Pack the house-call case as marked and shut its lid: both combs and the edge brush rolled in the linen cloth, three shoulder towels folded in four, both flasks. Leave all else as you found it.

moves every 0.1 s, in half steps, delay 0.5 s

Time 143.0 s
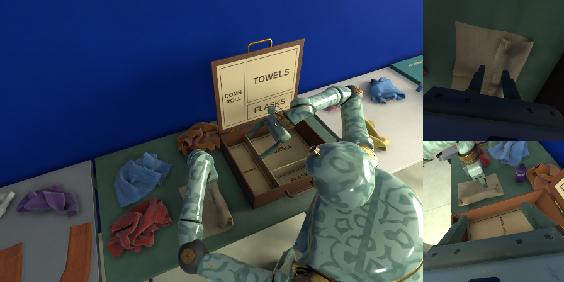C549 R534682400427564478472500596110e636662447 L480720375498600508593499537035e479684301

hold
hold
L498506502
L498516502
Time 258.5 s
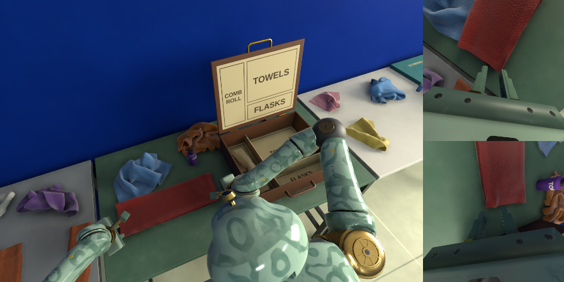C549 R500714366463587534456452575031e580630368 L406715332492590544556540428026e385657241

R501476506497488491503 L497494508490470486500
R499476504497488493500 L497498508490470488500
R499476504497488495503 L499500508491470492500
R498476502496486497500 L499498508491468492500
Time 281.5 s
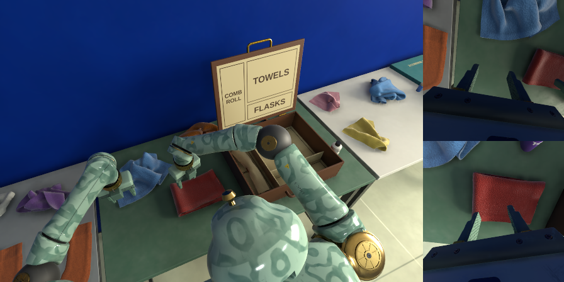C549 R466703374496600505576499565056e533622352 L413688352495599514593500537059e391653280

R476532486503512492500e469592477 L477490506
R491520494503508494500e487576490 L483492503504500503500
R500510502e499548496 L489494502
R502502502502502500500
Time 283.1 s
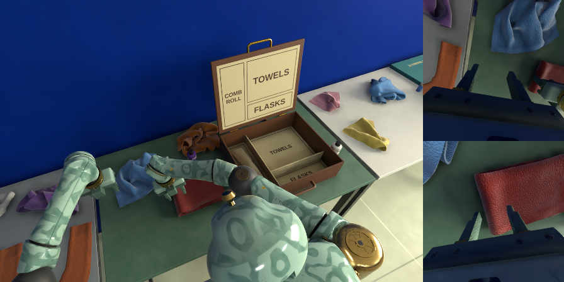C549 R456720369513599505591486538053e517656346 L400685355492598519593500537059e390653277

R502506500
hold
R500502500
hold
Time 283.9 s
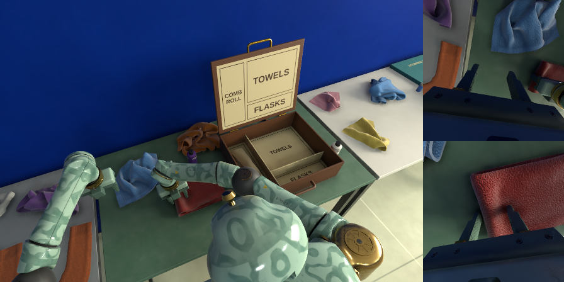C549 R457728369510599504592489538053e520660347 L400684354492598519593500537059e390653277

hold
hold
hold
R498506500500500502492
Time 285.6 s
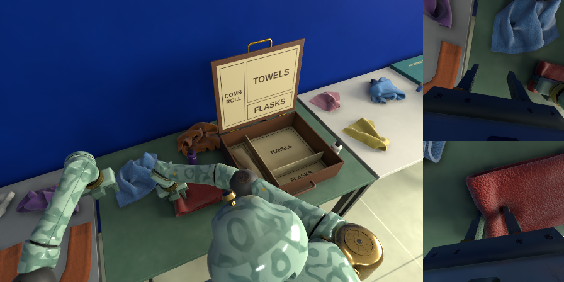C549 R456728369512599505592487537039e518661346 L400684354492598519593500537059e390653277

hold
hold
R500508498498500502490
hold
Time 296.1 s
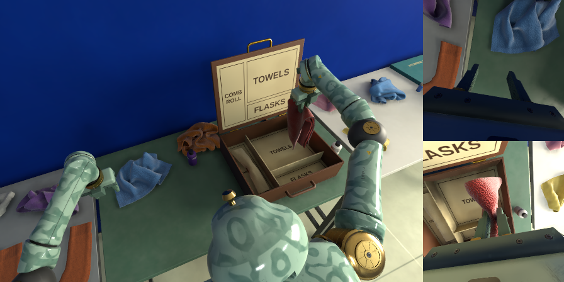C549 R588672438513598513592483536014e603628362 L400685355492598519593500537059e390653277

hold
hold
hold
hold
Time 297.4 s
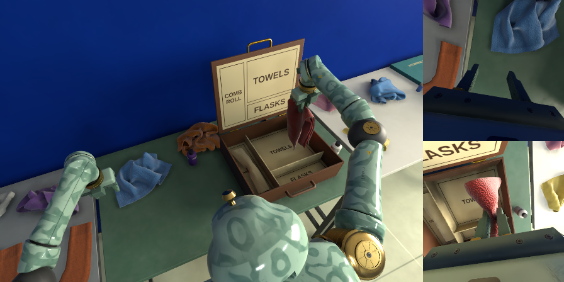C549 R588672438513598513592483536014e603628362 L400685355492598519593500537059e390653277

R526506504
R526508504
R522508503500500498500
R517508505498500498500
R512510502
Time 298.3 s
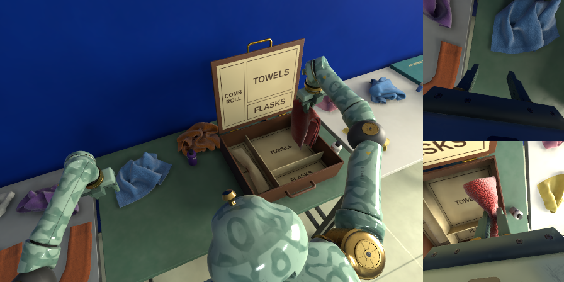C549 R595675440514598512592482536014e603630363 L400685355492598519593500537059e390653277

R492514497
R493512495501500496500
R493512495501500496500
R489512494503500496500
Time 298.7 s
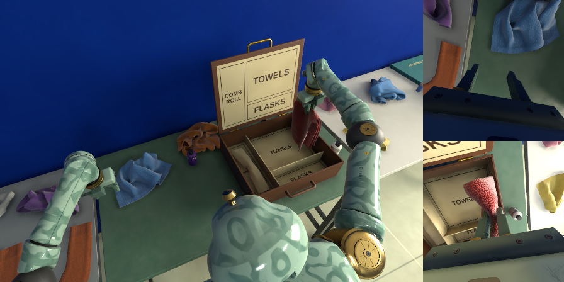C549 R597678440515598512591482536014e603631363 L400685355492598519593500537059e390653277

R487510494503500496500
R487508494501500496500
R483510491501500496500
R481510491503500496500
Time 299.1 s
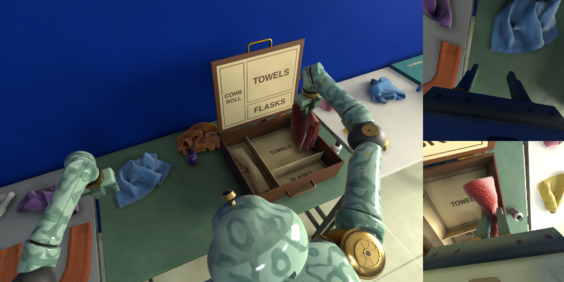C549 R595681440518598513591479536014e604632363 L400685355492598519593500537059e390653277

R481512491503500496500
R479514491501500494500
R477516490501500494500
R476518488503500494500
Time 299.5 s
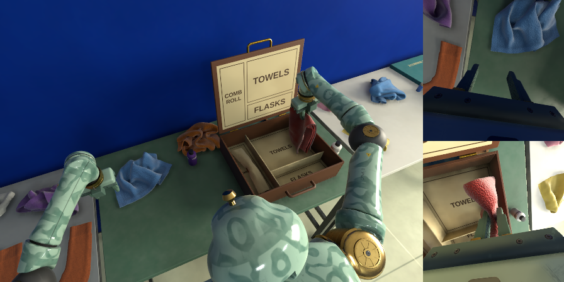C549 R592683439521597514590475535014e605633363 L400685355492598519593500537059e390653277

R474520488503502494500
R474522488503502494500
R470526487501500494500
R470528487503500494500
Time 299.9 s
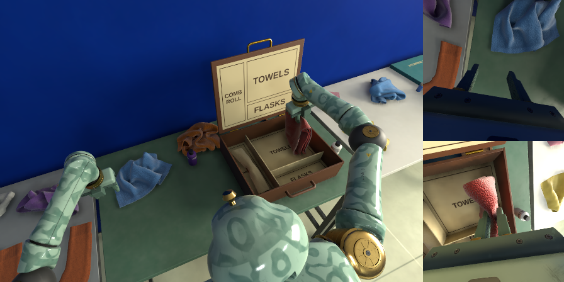C549 R588686437525596515589472535014e605633363 L400684355492598519593500537059e390653277

R472526487503500494500
R472526485503500494500
R472526487501500494500
R474524488501500494500
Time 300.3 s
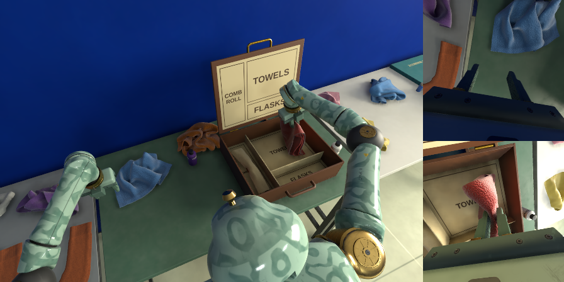C549 R582691434529594517588467533014e605634363 L400685355492598519593500537059e390653277

R474526488503500494500
R474526488503500494500
R474526488503500494500
R474526488503500492500
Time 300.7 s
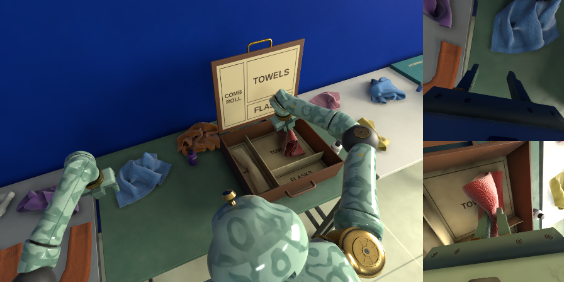C549 R576698432533592519587462533014e602636365 L400684355492598519593500537059e390653277

R475526490503500492500
R477526490503500494500
R479526491503500494500
R481524491503500494500
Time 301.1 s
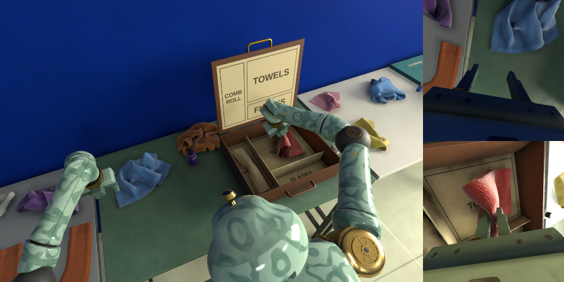C549 R570703429537591520585458532014e599638366 L400684355492598519593500537059e390653277

R481526491501500492500
R483526491501500492500
R483526491503500492500
R483526491503500494500
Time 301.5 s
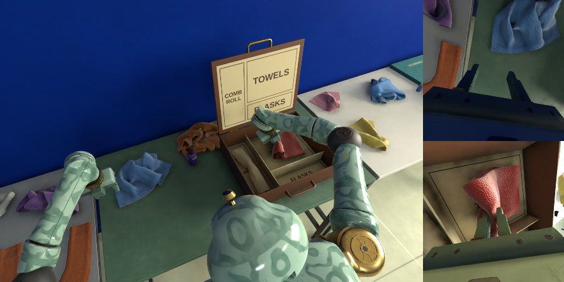C549 R565709427542588522583453531014e594641368 L400685355492598519593500537059e390653277

R483524493503502494500
R487522494503502492500
R491520494503500494500
R495514495503500496500
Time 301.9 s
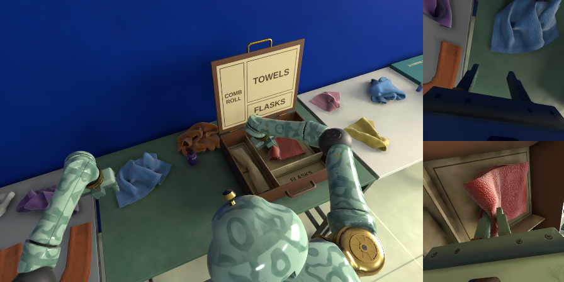C549 R561715426546585523580448530014e589644370 L400685355492598519593500537059e390653277

R496508497
hold
hold
hold
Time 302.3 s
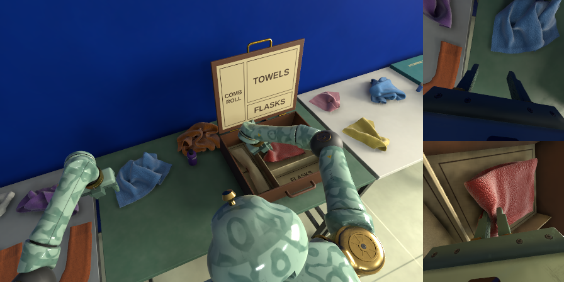C549 R557721424551582525578444528014e583647371 L400685355492598519593500537059e390653277

R495504495497500504500
R489508494497498506500
R491506494
R496502497500500502500
hold
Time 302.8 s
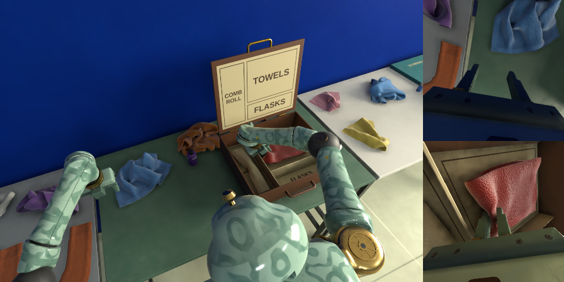C549 R557722424552582525577443528014e582648371 L400685355492598519593500537059e390653277

hold
R500498498500500500518
hold
hold
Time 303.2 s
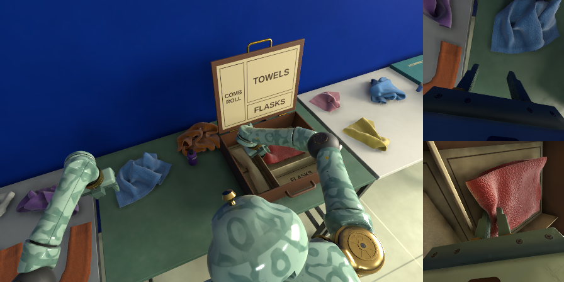C549 R555724423550583525578445529014e582649371 L400685355492598519593500537059e390653277

R496506497500500500500
hold
R498504500
hold
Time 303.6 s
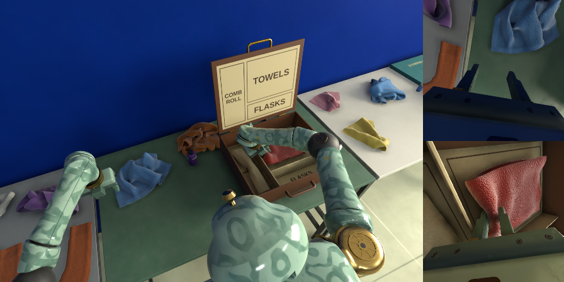C549 R555723424549583525579445528030e582649371 L400684355492598519593500537059e390653277

hold
R492498497500500500500
R487490494500500502500
R481478491499500504500
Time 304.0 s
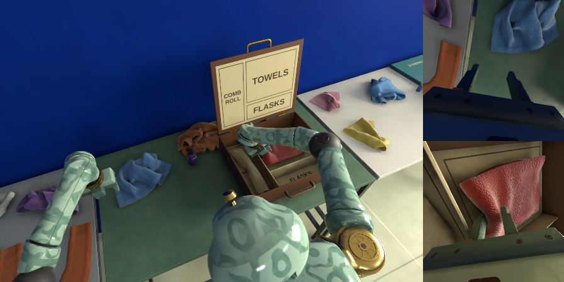C549 R555723423548584524579446529031e582649371 L400684354492598519593500537059e390653277

R481466491497500508500
R487460494496500510500
R494460497496500510504
R500458500494500513500
R506456503491498519506
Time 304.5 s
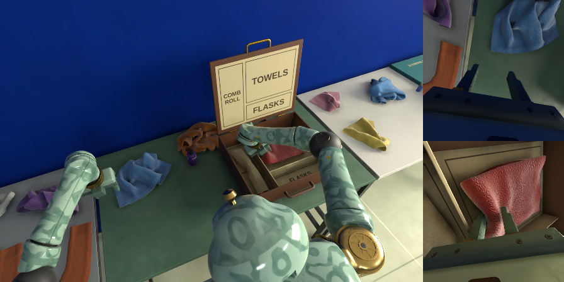C549 R554722423547585524580448529031e583648371 L400685355492598519593500537059e390653277

R513452506493498521500
R520450511492500523504
R530444517490500523500
R537442520491498521504
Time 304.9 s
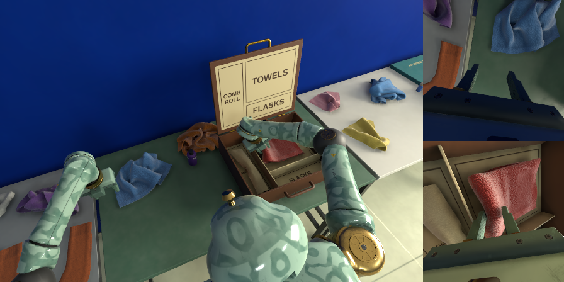C549 R551714422541589522583454531036e585644370 L400685354492598519593500537059e390653277

R545438523491498521500
R547438526493498521500
R543448523493500517500
R534460518496500514500
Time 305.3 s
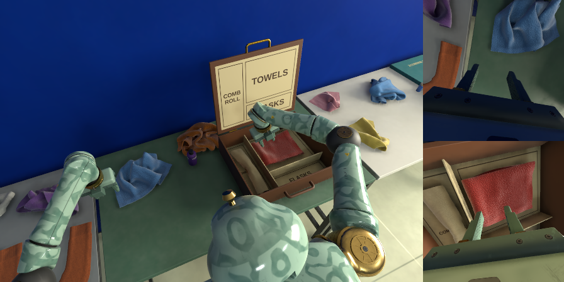C549 R555704424526595516589470534044e593640368 L400684354492598519593500537059e390653277

R517478509
R506492503500500502503
R500498500
hold
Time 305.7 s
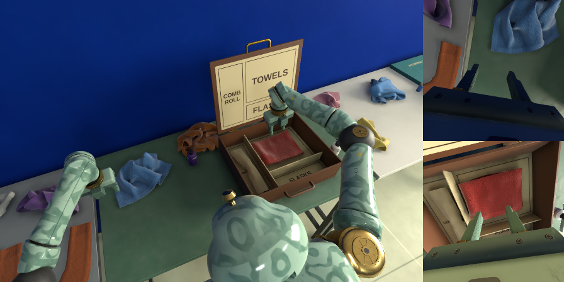C549 R564691430510599510592487537048e600636366 L400684355492598519593500537059e390653277

hold
hold
R493494493500492500500 L502498498500506500500
R484488485500484500497 L504498499498512500497
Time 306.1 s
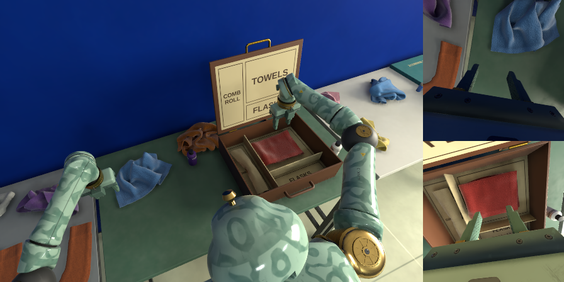C549 R567687431506600508593492537051e601635365 L400685354492598519593500537059e390653277

R472480475500476500500 L506496499498518502500
R463476468500470500500 L508494499497524504495
R459476467500466500500 L511494498497528504500
R459476467498466500497 L511496498496528501497
R459476467498466500500 L510496500496528501500
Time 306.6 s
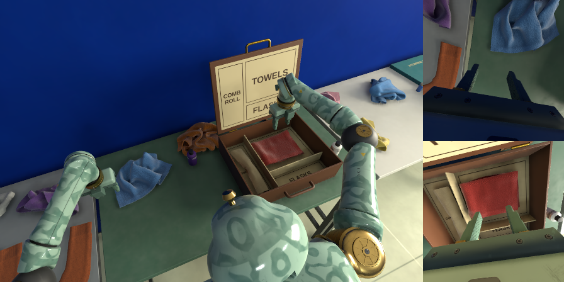C549 R566686431506599508591491540048e601635365 L401684355493598519594500535059e390653277

R458478469500466502500 L510496500498526502497
R456480469500466502500 L509496497497526504500
R456482469498466502497 L509496497497528504497
R454484470498466500500 L508496499496528501500
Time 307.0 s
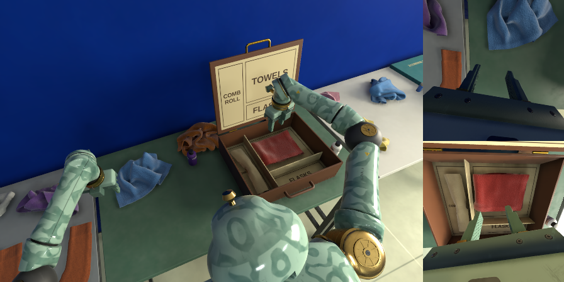C549 R558682424504599510579491560045e602632364 L402684354494598518599503517049e390653278

R452488472500466500500 L508496499496526501497
R451490474500466502500 L509494497497526504500
R451492476500466502500 L511494498497526504500
R451496476500466500500 L510496500498526502500
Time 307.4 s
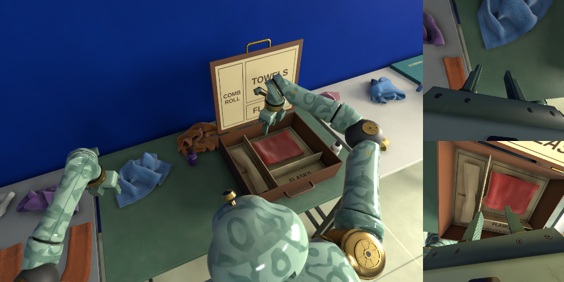C549 R549677418501600510562492578042e601629363 L404683354496598517600505497043e391654279

R449498478502466498497 L508498499500524502500
R449498480504466499500 L506498499500522502500
R449498478504466501500 L508496499500522502497
R451500478504466501500 L508496499502520502500
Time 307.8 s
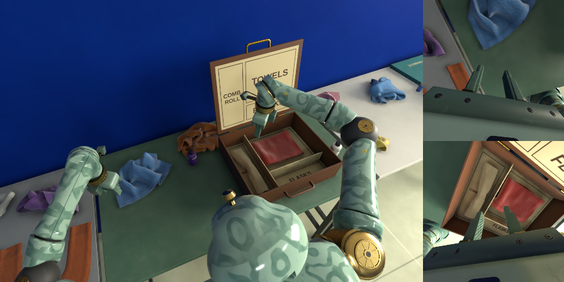C549 R538675412498600509540493591042e598627364 L406682354497599515597506477041e391654280

R449500480504466499500 L508496499502520502500
R447500479504466499500 L508496499500522502500
R447498479504466499497 L508496499500522502500e503510507
R447498477504466501500 L508496499502522502500
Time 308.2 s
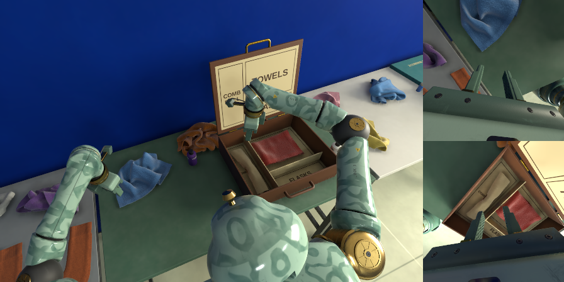C549 R527675408496599510515491598039e592626365 L408682354499599514591507459041e392654281

R445498479504466501500 L510496500502522502497
R445500479504466499500 L508496499502522502500
R445502479504466499500 L508498499499522504500
R445502479504466501500 L506498499499520504500
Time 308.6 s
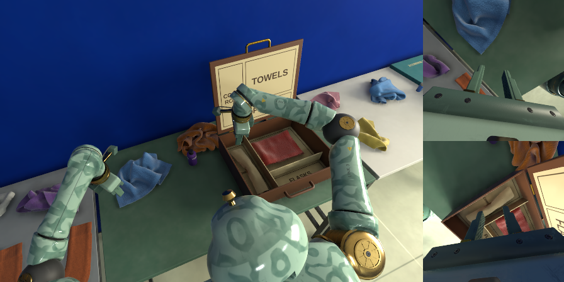C549 R516675404494599512490488599039e585625366 L409681354500599515583508445038e392655282

R445502479504468501500 L508496499502520502500
R443502479504466499500 L508496499502522502500
R443502479504466499497 L508496499500522502500
R442502481504466499500 L508496499500522502500
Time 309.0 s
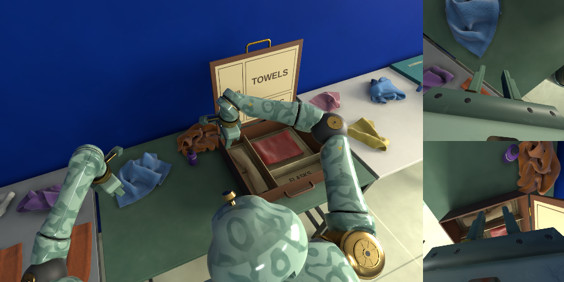C549 R504675399492599513465485592036e577625367 L411681354501599516573510432035e393657283

R442502481504466501500 L508496499502522502497
R441502478504466501500 L508498499502522502500
R442504481506468501500 L508498499500520502500
R452504484504474501500 L506498499500516502500
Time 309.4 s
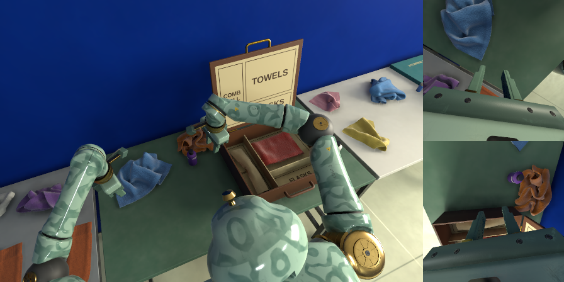C549 R492676395490599513442483580036e568625366 L413680355501599516561512422035e393657284

R465502488502482500500 L504498501500512500500
R483500493502490500500
L500498498500502500500
hold
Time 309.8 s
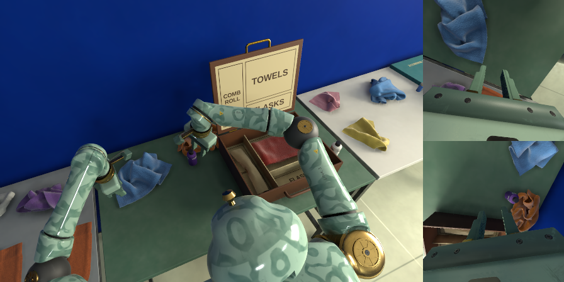C549 R479676391487598513424482562033e557625365 L414680355502599516547513413032e394658284

hold
R500498500
B503505500
B507513500
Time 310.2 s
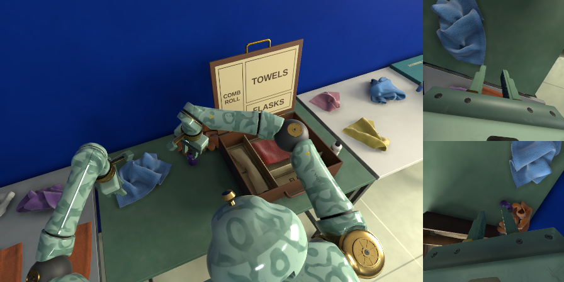C549 R472677389485598513417481552033e550626363 L415680355503599516540513410032e394658285

B511520500
L496502499 B514524501
B514525501
B512521500
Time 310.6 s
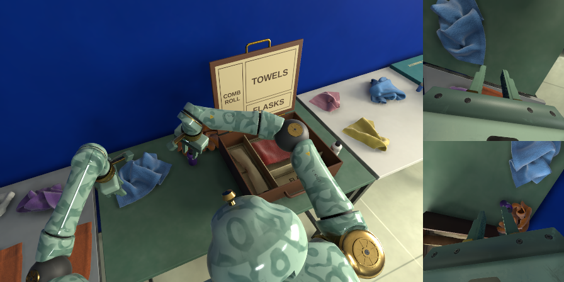C549 R472677389485598513417481553033e550626363 L415679355503599516540513409032e394658285

B508514500
hold
hold
hold
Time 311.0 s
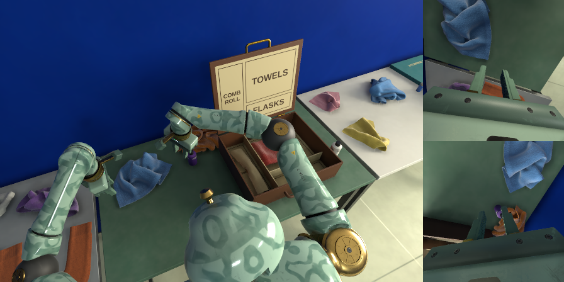C549 R462677390485598513417481552033e542626364 L404680356503599516541513410032e385658286

hold
hold
hold
hold
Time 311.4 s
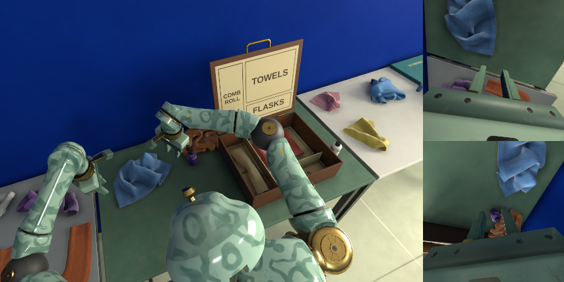C549 R456677391485598513417481552033e534626365 L399680357503599516541513410032e378658287

R500502498 L500502500
R500516500e499510504 L500516500e491492492
R500534502e500522510 L500532502e483492489
R500548502498500500500e502534514 L498546502498500500500e481506491
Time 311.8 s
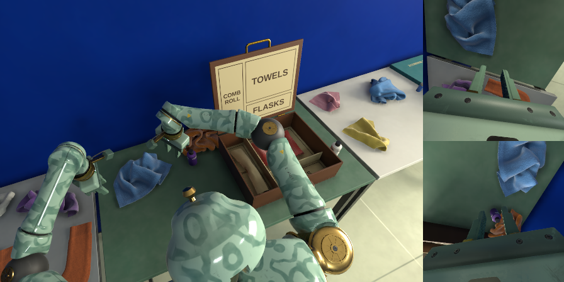C549 R456677391485598513417481552033e534626365 L399680357503599516541513410032e378658287

R500550502e501538516 L500550502e483520495
R502546500e503538519 L500546500e484526497
R500540498e503536517 L500538498e486528498
R500532498e502530514 L502532498e488526500
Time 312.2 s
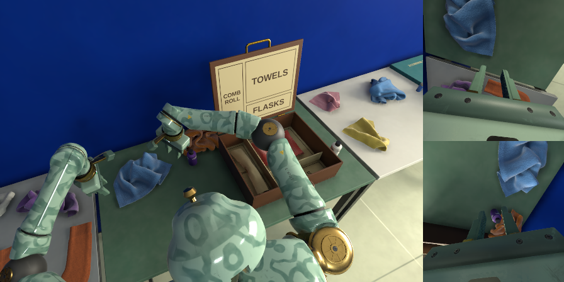C549 R456680391485598513417481553033e534627365 L399682357503599516541513410032e378658286

R501532496e504530515 L500534498e488526500
R503528496e504528515 L503528496502500500500e486524498
R503514496502500500500e504520511 L503514496e488514498
R503500496e501506504 L503500496
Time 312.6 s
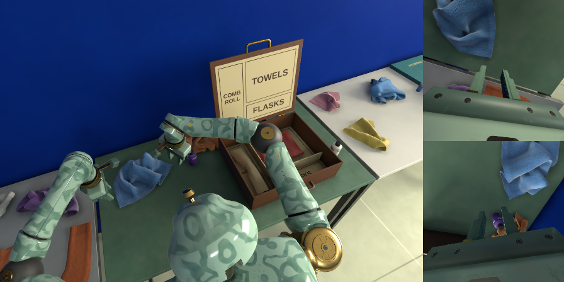C549 R456691392485598512417481553033e535635369 L399693357503599515541512409032e374661285

hold
hold
hold
hold
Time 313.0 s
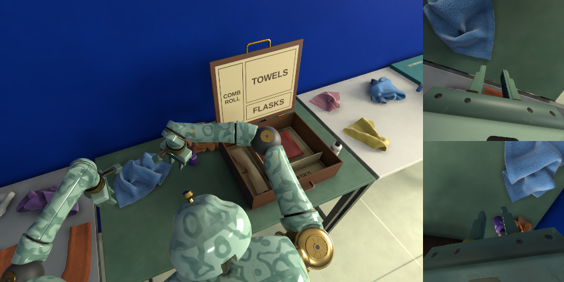C549 R456697391485598512417481553033e536642372 L399700357503599516541513410032e371667285

R490508511505498497500 L499510506
R478514521509494495500 L498522512
R466526533513490492500 L495538521498500500500
R461534540518488489500 L494546525
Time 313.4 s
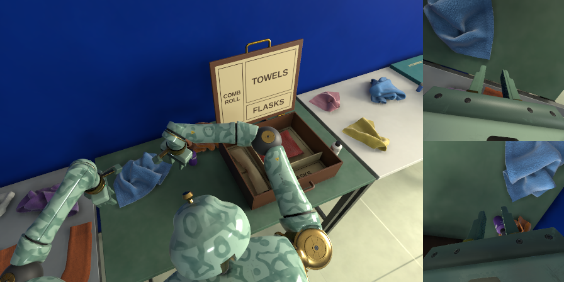C549 R457697391485598513417480552033e536642373 L399699357503599516541513410032e371667285

R461536542520488487500 L494546525498498500500
R461536538520488487500 L495542521498498500500
R468534537520488489500 L497538520498498500500
R474536534522488489500 L497538516498498500503
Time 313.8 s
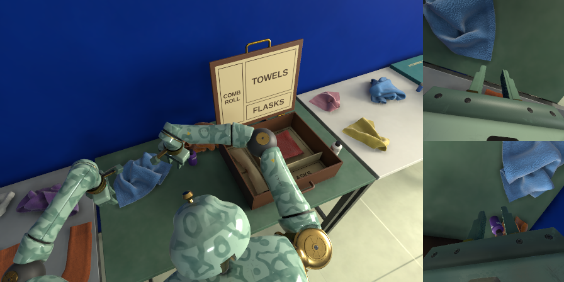C549 R453699394487598517415481549033e533643372 L398703359503599515541513410032e371668286

R481534531522486489500 L498534510
R484534526520488489500 L499530504498500500500
R488536522513492492500 L500528502
R493538519 L502524500
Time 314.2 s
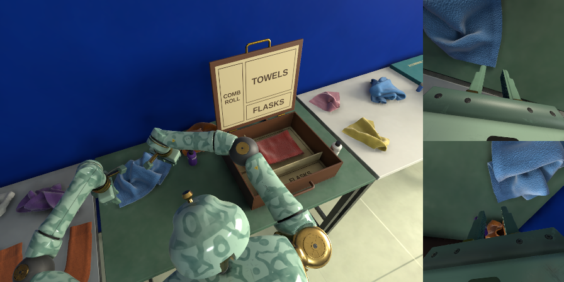C549 R445707403495596529409483539033e519648367 L397713364504599513542510410032e372674290

R496538514 L502522498
R496534512 L500518498
R497528506 L500514500
R500520502 L500510500
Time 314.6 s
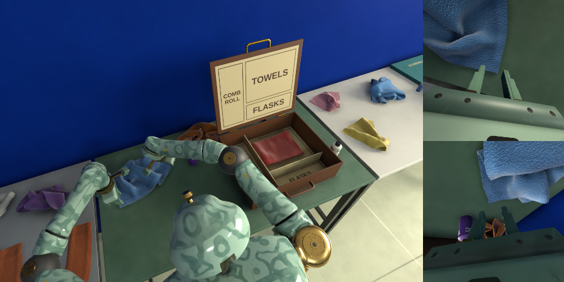C549 R441715409499591541405486528033e510654364 L397720366504599511542508410035e374678292

R500510502
hold
hold
hold
